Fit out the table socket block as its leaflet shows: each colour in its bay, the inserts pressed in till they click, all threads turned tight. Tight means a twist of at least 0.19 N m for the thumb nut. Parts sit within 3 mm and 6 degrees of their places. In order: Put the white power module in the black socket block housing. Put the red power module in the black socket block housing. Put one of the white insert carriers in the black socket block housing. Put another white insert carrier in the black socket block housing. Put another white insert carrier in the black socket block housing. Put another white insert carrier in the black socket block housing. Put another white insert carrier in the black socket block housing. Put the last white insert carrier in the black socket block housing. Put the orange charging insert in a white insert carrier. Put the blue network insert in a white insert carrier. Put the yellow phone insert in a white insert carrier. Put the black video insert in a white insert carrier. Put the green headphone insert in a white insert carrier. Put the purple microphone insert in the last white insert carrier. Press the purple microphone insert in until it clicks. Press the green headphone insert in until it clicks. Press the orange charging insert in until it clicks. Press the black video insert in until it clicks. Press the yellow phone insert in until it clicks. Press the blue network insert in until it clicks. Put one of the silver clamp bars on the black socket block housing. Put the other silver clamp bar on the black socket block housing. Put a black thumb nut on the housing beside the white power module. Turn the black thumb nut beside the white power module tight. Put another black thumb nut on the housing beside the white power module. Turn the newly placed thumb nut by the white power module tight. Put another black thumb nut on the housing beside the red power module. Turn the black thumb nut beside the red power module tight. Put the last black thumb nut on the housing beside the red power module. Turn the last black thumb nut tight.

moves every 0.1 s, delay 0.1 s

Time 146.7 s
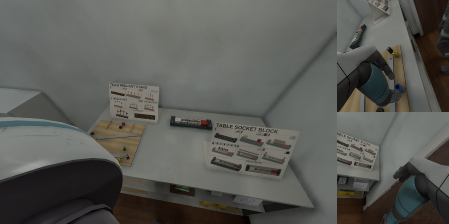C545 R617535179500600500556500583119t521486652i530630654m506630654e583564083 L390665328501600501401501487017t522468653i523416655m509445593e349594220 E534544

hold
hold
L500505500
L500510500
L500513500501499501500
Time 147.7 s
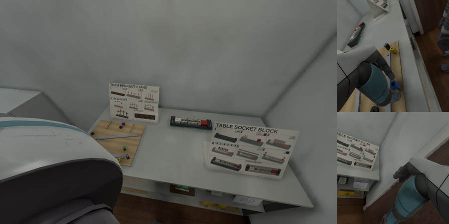C545 R617535179500600500556500583119t521486652i530630654m506630654e583564083 L390672328500600501401500487017t522468653i523416655m509445593e350597220 E534544

hold
hold
Lt500496500i500502500
Lt500494500i500504500
hold
Lt499495500i500504500
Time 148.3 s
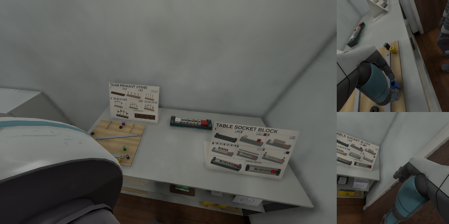C545 R617535179500600500556500583119t521486652i530630654m506630654e583564083 L390672328500600501401500487012t522464653i523418655m509445593e350597220 E534544

Lt499496500i500504500
Lt500496500i501504500
Lt500496500i500504500
Lt500499500i500501500
Lt501495498i501505498m500500499
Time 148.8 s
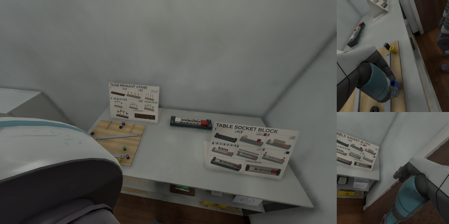C545 R617535179500600500556500583119t521486652i530630654m506630654e583564083 L390672328500600501401500487005t521459654i523423655m509445593e350597220 E534544

Lt501489497i502510497m500501496
Lt501486496i502513496
Lm500500496
L500494500m500500496e498496500
L500484500t502487496m500500496e495490499
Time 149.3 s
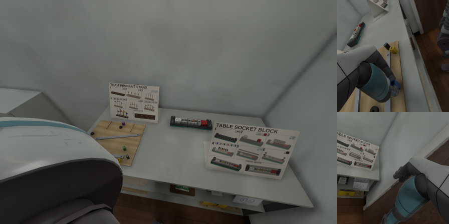C545 R617535179500600500556500583119t521486652i530630654m506630654e583564083 L390672328500600501401500487003t521458653i524424654m509446588e350596220 E534544

L504472505500498500500m500500496
L511461515500496500500m500500496e495495508
L520464525500494500500e503515518
L527477535500491500500i502513496m500500496e506525526
L532487541500489500500
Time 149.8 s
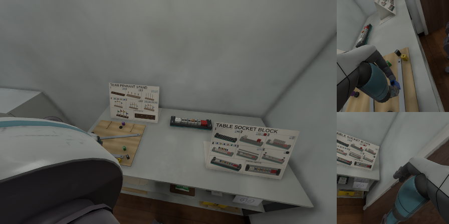C544 R617536179500600500556500583119t521486652i530630654m506630654e583564083 L394657334500600502402500481002t521458653i524424654m509446582e349596223 E534544

L537493545500488500500
L540497547500486499500m500498498
L543498547500486499500
L544498546501486500500
L547498544501485500500
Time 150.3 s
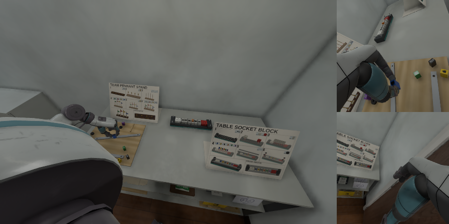C545 R617535179500600500556500583119t521486652i530630654m506630654e583564083 L417652361500600500410500457003t521458653i524424654m509444578e350605252 E534544

L549498542501485500500
L550498540502485500500
L552498537502485500500
L555498533502485499500e522516546
L556498530502485499500e527519544
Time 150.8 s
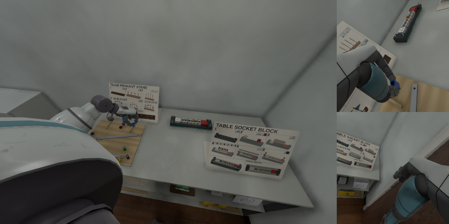C545 R617535179500600500556500583119t521486652i530630654m506630654e583564083 L444651382499600500426499433003t521458653i524424654m509444578e357610280 E534544

L556499526501486499500e531520543
L555498523501487500500e536523540
L556499519501487500500
L557499516501486499500
L559502513501486500500
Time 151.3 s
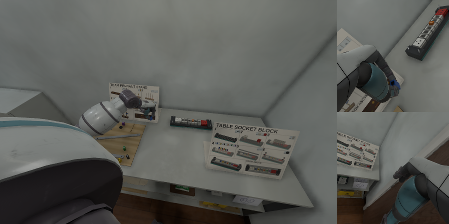C545 R617536179500600500556500583119t521486652i530630654m506630654e583564083 L474650395500600500446500416003t521458653i524424654m509444578e378623302 E534544

L563504511501486500500
L565505509501486500500
L565506507501487500500
L563506506501488500500
L559506504501488500500
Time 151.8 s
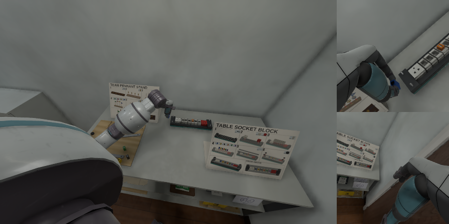C545 R617536179500600500556500583119t521486652i530630654m506630654e583564083 L507652401501600500470500405003t521458653i524424654m509444578e413637315 E534544

L550506503501490501500
L540507502501492501500
L528507501501494500500
L516508499501497500500
L507506499501499500500
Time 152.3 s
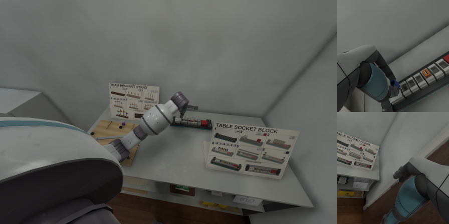C545 R617536179500600500556500583119t521486652i530630654m506630654e583564083 L528655403500600500485500401003t521458653i524424654m509444578e432642318 E534544

hold
hold
hold
L500504500500498500500
L500508500501495500500t503488496
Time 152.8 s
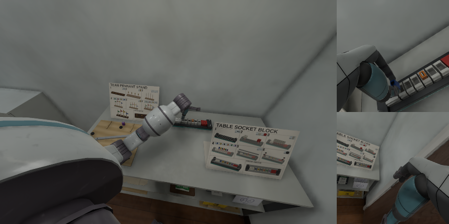C545 R617536179500600500556500583119t521486652i530630654m506630654e583564083 L530656403500600501486501401003t521458653i524424654m509444578e434642317 E534544

L500509499501495500500
L499508499501496499500
L500509499
L500510500
L500509500
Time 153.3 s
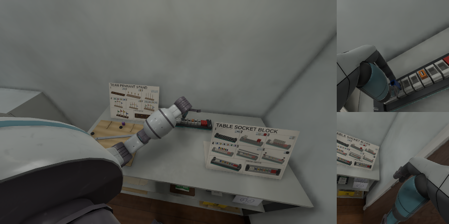C545 R617536179500600500556500583119t521486652i530630654m506630654e583564083 L530661403501600502493502400004t522458653i524424654m509444578e435644314 E534544

L500508500
L500505500
hold
hold
Lt501491497i501510497
Lt500497499i500503499
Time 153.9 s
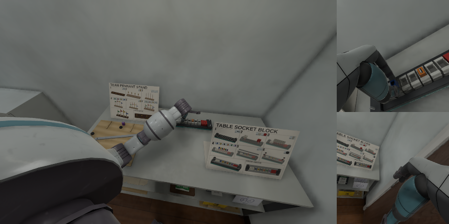C545 R617536179500600500556500583119t521486652i530630654m506630654e583564083 L530664403501600502493502400004t522458653i524424654m509444578e435645313 E534544

Lt500501500i500499500
hold
Li500499500
L500498500t500501500
L500489500t501503500i500497500
L498480498500502500500t500508500i499494500m500502503
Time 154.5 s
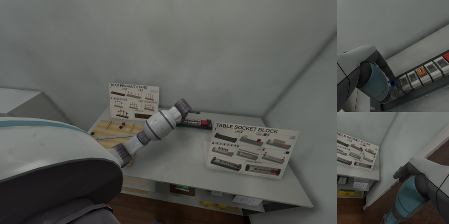C545 R617536179500600500556500583119t521486652i530630654m506630654e583564083 L530663403501600502493502400007t521460653i523421655m509444578e435645314 E534544

L488482491499512500500m500501507
L477489483499522501500i500497500m500500507
L469495479499528500500m500500508
L467497477499530499500i500501500m500499505
L467499476499531499500m500500503
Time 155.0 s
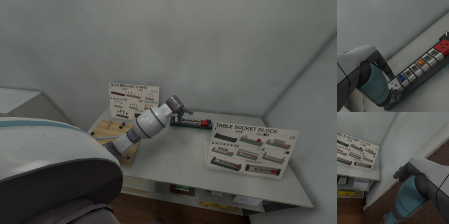C545 R617536179500600500556500583119t521486652i530630654m506630654e583564083 L520656395501600502460502408016t521467653i523416655m509445588e411638313 E534544

L468500476499531499500m500500503
L468500477498531499500
L468500477498531499500
L467499477498531499500m500500502
L467500476498530500500
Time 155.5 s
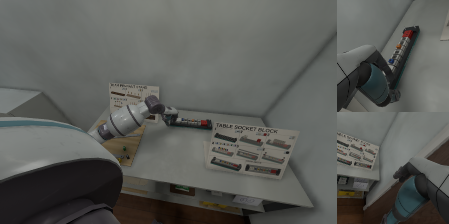C545 R617536179500600500556500583119t521486652i530630654m506630654e583564083 L503656382501600501416501446016t521467653i523416655m509445591e380618311 E534544

L468500477498530500500
L468501477498531499500
L468500478498531499500e474464501
L468500477498531500500e481471500
L468500476498531501500e485476500
